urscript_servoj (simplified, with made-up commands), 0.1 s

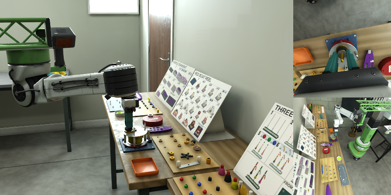R joints 50 100 -93 138 94 -81 95, 710 65 107, 0 0 -100, 13 99 0, 29. Torso joints 320. Base. Camera 372 -1070 564, 34 90 -27, 94 -35 -1
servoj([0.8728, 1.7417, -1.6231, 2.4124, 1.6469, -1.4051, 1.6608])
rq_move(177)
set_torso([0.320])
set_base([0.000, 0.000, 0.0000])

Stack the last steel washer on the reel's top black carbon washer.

servoj([0.8713, 1.7339, -1.6359, 2.4135, 1.6303, -1.4021, 1.6642])
rq_move(254)
set_base([0.000, 0.000, 0.0002])
